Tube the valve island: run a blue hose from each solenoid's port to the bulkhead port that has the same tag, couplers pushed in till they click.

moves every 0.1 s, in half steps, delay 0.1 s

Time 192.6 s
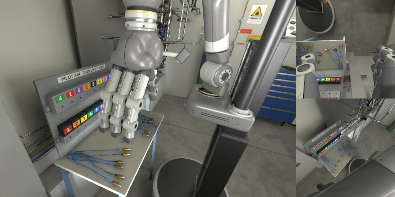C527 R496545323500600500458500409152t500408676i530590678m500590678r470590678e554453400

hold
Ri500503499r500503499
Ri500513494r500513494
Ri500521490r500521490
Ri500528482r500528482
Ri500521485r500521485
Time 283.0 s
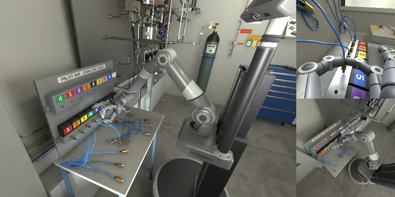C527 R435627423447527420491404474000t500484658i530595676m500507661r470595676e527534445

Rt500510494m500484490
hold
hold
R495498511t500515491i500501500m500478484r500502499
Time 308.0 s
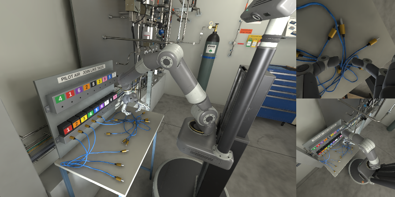C527 R479646471522598501591479536026t500474658i530625657m500524660r470625657e528527415

R500528500m500495500
R500526500t500502500m500495500
R500524500t500502500m500495500
R500518500t500503500m500494500
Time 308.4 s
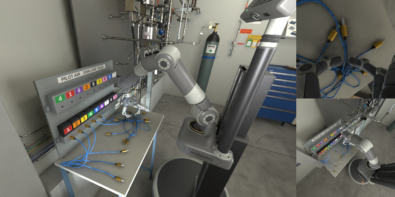C527 R479653471522598501591479536015t500479658i530625657m500517660r470625657e525530416

R500510500t500504500m500495500
R500504500t500504500m500495500
Rt500504500m500494500
Rt500504499m500494499
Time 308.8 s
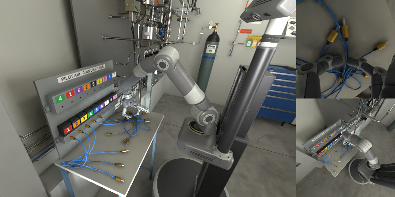C527 R479654471522598501591479536006t500482659i530625657m500512660r470625657e524530416

Rt500505499m500494499
Rt500505499m500495499
Rt500505500m500495500
Rt500505500
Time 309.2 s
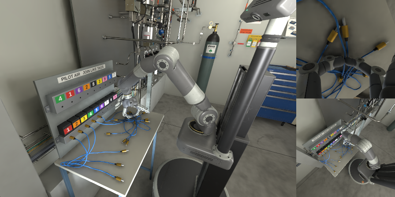C527 R479654471522598501591479536000t500486659i530625657m500508661r470625657e524530416

Rt500502498m500496498
R500496500t500507496i500497503m500490494r500497503
R500492500t500510493i500493506m500484490r500493506
R500484500t500511493i500491508m500484489r500491508
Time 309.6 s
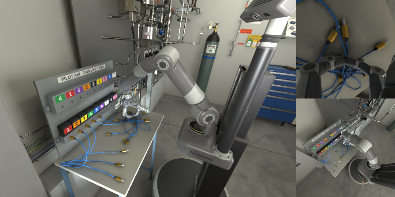C527 R479653471522598501591479536000t500487659i530622659m500506661r470622659e524530416

R500478500i500492507m500484490r500492507
R500474500i500492506r500492506
R502474501i500492506r500492506
R500482500i500494504r500494504
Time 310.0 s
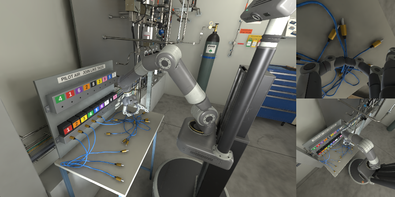C527 R479649471522598501591479536000t500487659i530612667m500506661r470613667e526528415

Rr500494504
R500500500r500497502
Ri500497502r500497502
R502496501i500495503
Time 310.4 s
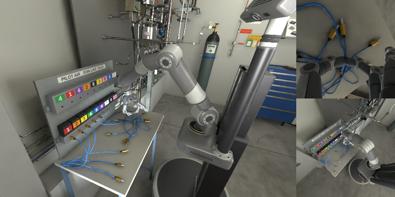C527 R479647471522598501591479536000t500487659i530608670m500506661r470607671e527528415

R503482500
R508464499i500498501
R520446500500498500500i500498501
R532436501498498499500i500498501
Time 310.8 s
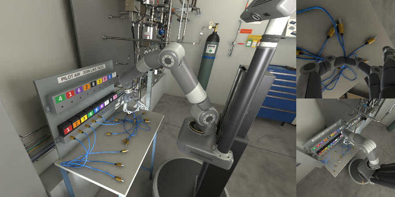C527 R480642471522598501591479536000t500487659i530604673m500506661r470606672e530526415

R548440498
R563452499498500499500i500498501
R577470500497498498500i500498501
R583486499
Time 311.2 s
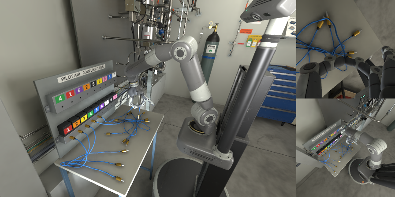C527 R495629471522598500590480538000t500487659i530601674m500506661r470606672e547515415

R584500500i500498501
R583508501497500500500
R582516506496500499500
R577526510497498498500i500498500
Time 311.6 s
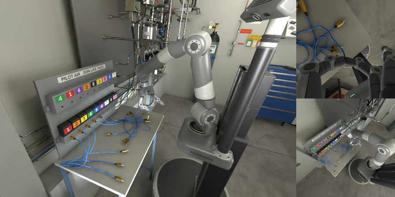C527 R511630471521598498590481538000t500487659i530600674m500506661r470606672e558511417

R556542521
R533554536498498499500i500498501
R505562548497498498500i500497501
R485560551
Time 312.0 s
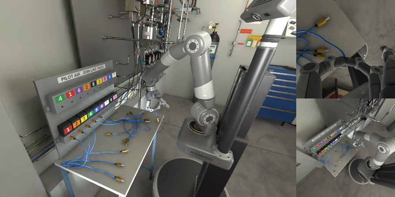C527 R522640477522597497590481540000t500487659i530598675m500506661r470606672e559511420

R479554549i500497501
R481546543499500502500
R485534534
R488524523
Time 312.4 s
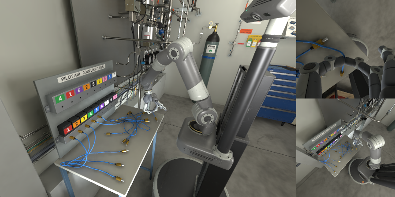C527 R518652487523597495589481541000t500487659i530595676m500506661r470606672e540519425

R495510511
R498502503
hold
hold
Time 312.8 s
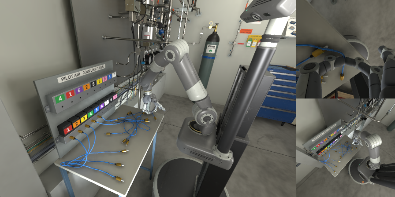C527 R517654489523597495589481541000t500487659i530595676m500506661r470606672e536522427

R500500500
hold
Rt500510494
Rt500505495i500508496m500492493r500505497
Rt500496498i500520489m500505498r500509493
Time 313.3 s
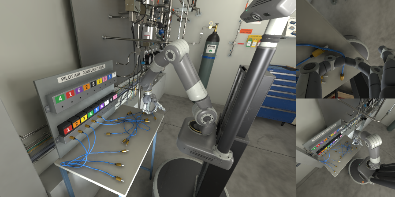C527 R516654489523597495589481541000t500487659i530595676m500506661r470606672e537522427

Rt500490499i500522487m500514499r500517487
Rt500489500i500520487m500515500
Rt500490500i500514489m500514501r500511491
Rt500496500m500506501
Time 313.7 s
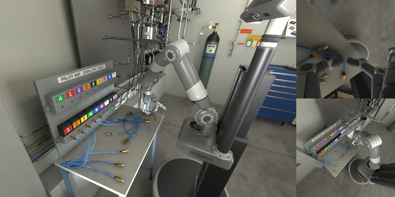C527 R516654489523597495589481541013t500480658i530616664m500516659r470620661e537522427

Rm500501500
Ri500504496m500499500
hold
hold
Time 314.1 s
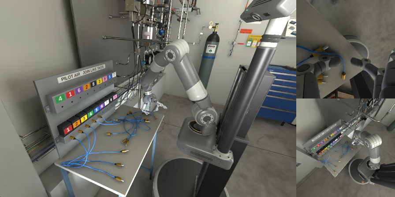C527 R516654489523597495589481541023t500476657i530621660m500522660r470624657e537522427

R500496500
R500492500
R500488500
R500482500
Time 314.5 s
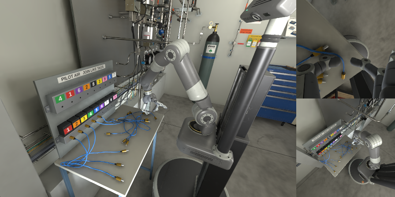C527 R516653489522597495589481541022t500476658i530621660m500522660r470624657e537521427

R503472500
R504464498500502500500
R499446494500512500500
R490434493500522503500
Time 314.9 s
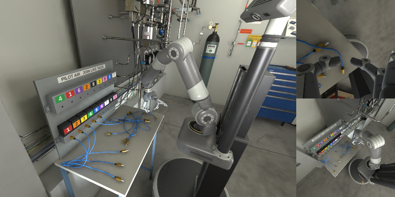C527 R517647489522597495590481540022t500476658i530621660m500522660r470624657e541519426

R478438493504534505500
R464450491505544506500
R455466490504550505500
R455478490501552508500
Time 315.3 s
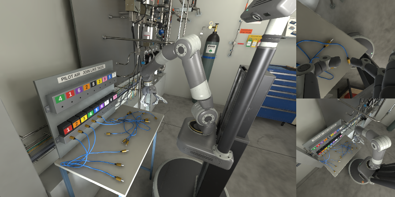C527 R511633487516598493598485511022t500476658i530621660m500522660r470624657e548515422

R457492488501550513500
R457502481499548514500
R452510477497548515500
R448512477497550515500
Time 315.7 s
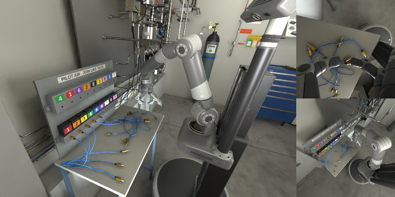C527 R502632484506599490597492478022t500476658i530621660m500522660r470624657e548515421

R443512473499550509500
R440510471499550504500
R434508472500552503500
R432504475499552502500
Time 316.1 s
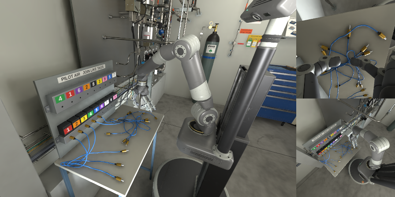C527 R489634478494599489582498442022t500476658i530621660m500522660r470624657e545516419

R431502472497550500500
R431504472498550499500
R430506471498552499500
R429510468498552499500
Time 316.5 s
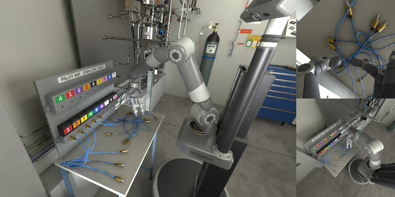C527 R472635472490599491548497412022t500476658i530621660m500522660r470624657e536522412

R433518466496548499500
R437524464496544499500
R446532465497536500500
R460538466498528503500
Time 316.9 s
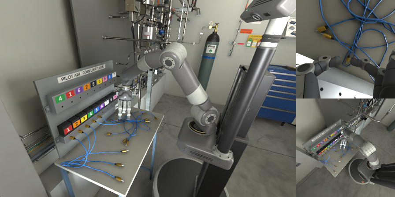C527 R458639465489599492517494402022t500476658i530621660m500522660r470624657e529527408

R476534475498516503500
R487526483498506503500
R494514491499502502500
R500504497
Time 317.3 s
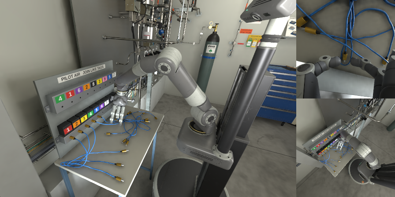C527 R452646459487599493503493400022t500476658i530621660m500522660r470624657e524531405

hold
hold
R501510498502502501500t500505500i500503497m500495500
R501522498502504501500
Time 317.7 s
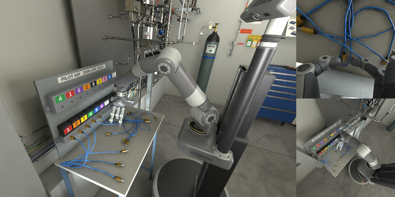C527 R452647459486599493503493400022t500476658i530621660m500522660r470624657e524531405

R500528497
R500528497t500501499i500503497m500497498r500499501
R500524497t500501500i500504496m500499500r500500499
R501520498t500501499i500504497m500496498r500499501
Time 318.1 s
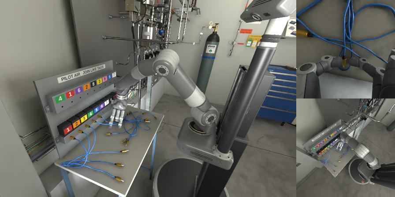C527 R452653458486599493501494400013t500480657i530620661m500517659r470624657e522533404

R500514500t500504498i500500499m500491496r500494505
R500510500t500501500i500504496m500498500r500501500
R500506500t500500501i500504497m500503502
Rm500506503r500504497
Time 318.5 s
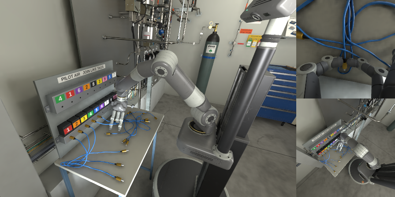C527 R452656458486599493501493400008t500482657i530621659m500513658r470622660e521534405

Rm500505502
Rm500503502
Rt500499501
Rt500498502
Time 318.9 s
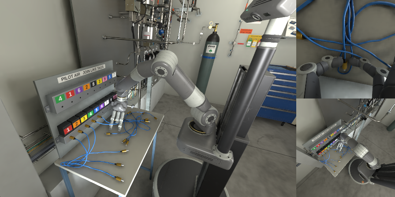C527 R452656458486599493501494400013t500482657i530625657m500518661r470624658e521534404

hold
Rm500499500
R500502500t500503501m500495499
Rt500504501m500494499
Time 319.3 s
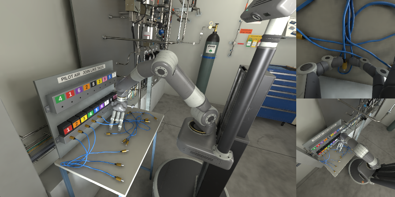C527 R452656458486599493502494400013t500482657i530625657m500518661r470623658e521534404

Rt500504500m500494499
Rt500504500m500494499
Rt500499500m500499499
Rt500502498i500497503m500493496r500499500
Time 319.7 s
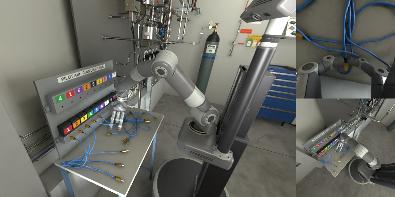C527 R452656458486599494501494400006t500485658i530625657m500514661r470623658e521534404

Rt500506496i500493506m500488493r500496503
Rt500509495m500484491r500493506
Ri500493506r500493506
R500502500t500507497i500492506m500490495r500494504
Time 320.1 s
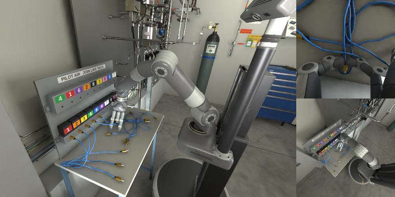C527 R452656458486599493501494400000t500486657i530619662m500509658r470615665e521534404

Rt500508496i500492506m500489494r500495504
Rt500507497i500492506m500491496r500496503
Rt500505498i500493505m500494497r500496503
Rt500502499i500497502m500497499r500501499
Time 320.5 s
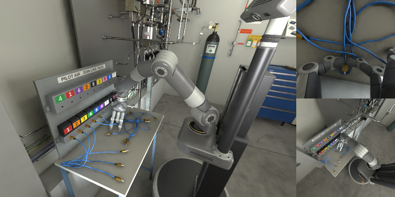C527 R452656458486599493502494400000t500487657i530612667m500509659r470610669e521534405

Rt500502499i500503498m500496498r500505496
R500498500
R500494500t500503499i500502498m500494498r500507495
R502486501t500504498i500501499m500494497r500506496
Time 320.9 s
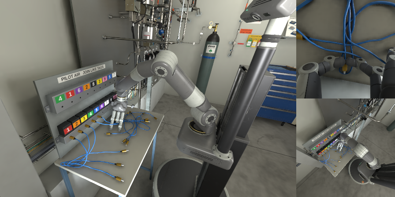C527 R452656458486599493502493400000t500487657i530614666m500509659r470609669e521534405

R502478501i500499501r500503498
R500472500t500504498i500493505r500498501
R498470499r500496503
R500482500i500495503r500496503
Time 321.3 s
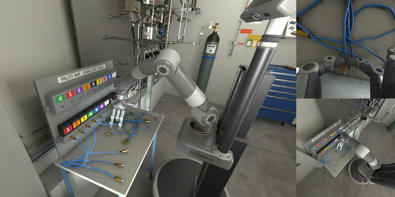C527 R452650458486599493502494400000t500487657i530609669m500509659r470611668e524532404

Ri500497502r500495503
R499500502i500498501r500497502
Ri500496502
Ri500497501r500498501
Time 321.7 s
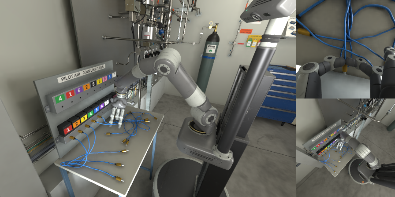C527 R452649458486599493501494400000t500487657i530606671m500509659r470607671e524531404

Ri500497502r500498501
R504498498i500496502
R518490493496500499500i500495502r500497501
R532482486494500498500i500498501r500497502
R549470481491500496500i500497501r500496502
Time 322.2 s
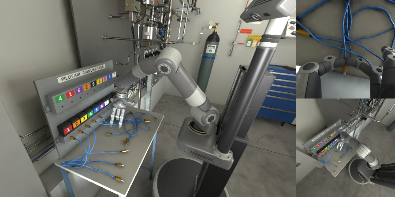C527 R453648457486599492501492400000t500487657i530600674m500509659r470605672e525530404

R564462473486498495500i500496502r500496502
R576452467481500496500i500497501m500494497r500498501
R584446463476502495500i500497501r500498501
R582444459468504496500t500505498m500492496r500498501
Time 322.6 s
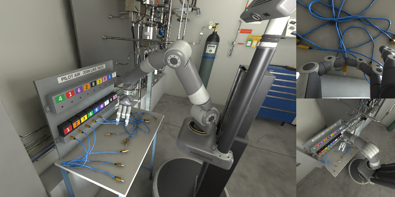C527 R469639450488597481501480402000t500487657i530596676m500509659r470600674e541519407

R572444459458508499500t500506497m500491495
R549454467453510503500t500507497m500490494
R523464472451514509500t500508496m500488493r500499500
R499472477453516513500t500509495m500486492
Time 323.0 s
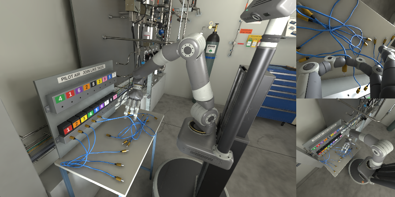C527 R481629442485589458495456410000t500487657i530595676m500509660r470597676e551514414

R480472483455520517500r500500499
R448478487460524518500r500500499
R419486488461526519500
R414504479458522516500
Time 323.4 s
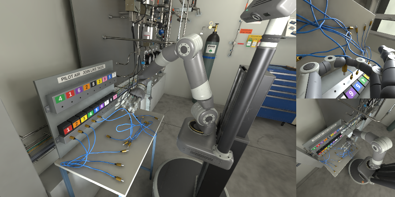C527 R476623437468570436488430430000t500488658i530595676m500509660r470594676e548515420

R421522469453518513500
R427530471455514511500
R432532478460510510500e423564548
R435526490469506509500e436558540
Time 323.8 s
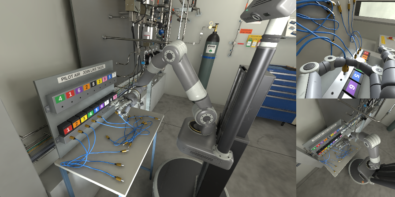C527 R458625431453543423487411457000t500488658i530595676m500509660r470594676e533525429

R439516502480506507500
R453508510489506505500
R469502509495506504500
R484500505t500508496i500499500m500488493r500500501
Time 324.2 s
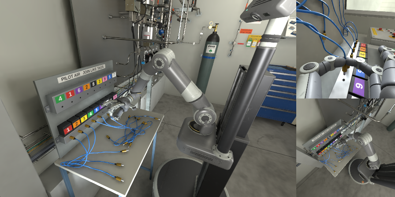C527 R445628430448528419491404473000t500488658i530595676m500509660r470594676e522535436

R494500501t500505498m500492496r500499501
Rt500504498m500493497
Rm500493496r500499500
R500500500
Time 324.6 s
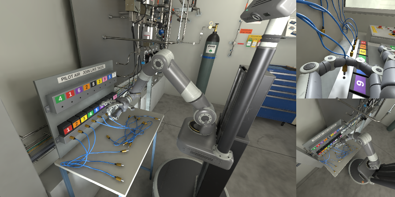C527 R443629431446527420491404474000t500488658i530594676m500509660r470594677e522536437

R494500505r500501500
R489498509498500499500
R485500507
R488500503
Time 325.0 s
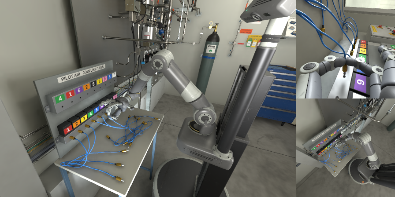C527 R442628432447527420491404474000t500488658i530594676m500509660r470595676e521536438

R488500503
R490500503
R495500504
R498498506
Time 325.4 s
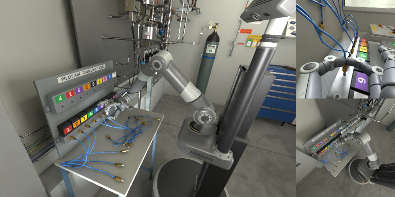C527 R439629433447527420491404474000t500488658i530594676m500509660r470595677e520538438

R501496508
R503496512t500505497i500501500m500492495
R502496514t500506497m500491495
R501496513t500507496m500489494
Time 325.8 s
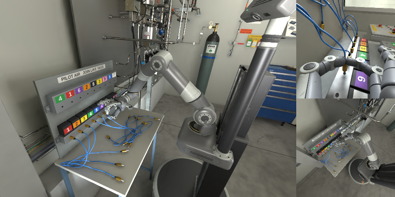C527 R439628434447527420491404474000t500487658i530594676m500509661r470595677e521538439

R499496512t500508495m500488492
R497496510t500509494m500486491
R499498509t500510494m500485490
hold
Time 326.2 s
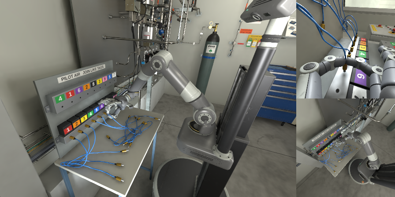C527 R440628435447527419491404474000t500487659i530595676m500509661r470595677e521538440

hold
hold
hold
hold
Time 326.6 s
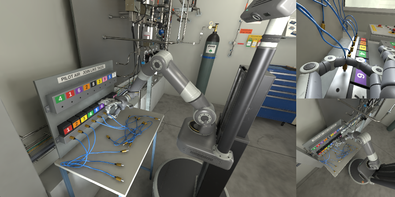C527 R440628436447527419491404474000t500487659i530595676m500509661r470595677e521538440

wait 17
R494498508
R492496511t500514491i500501499m500478485r500501499
R488496513t500517489i500501500m500474482
R486498512t500517488m500474481
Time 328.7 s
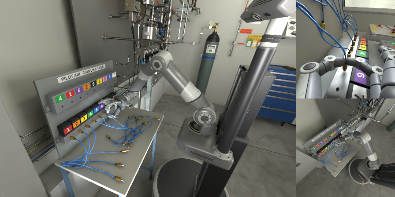C527 R439627436447527419491404474000t500487659i530595676m500509661r470595677e521538441

R478498513i500499500
R471498516t500518488m500473480r500499500
hold
hold
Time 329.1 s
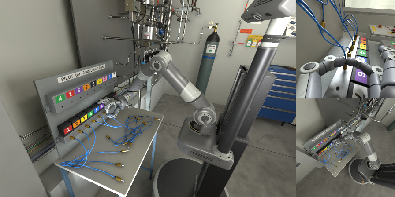C527 R438627437448527419490404474000t500487659i530594676m500509661r470595676e520539441

R490498507
R496498505
R502498504
R503498502
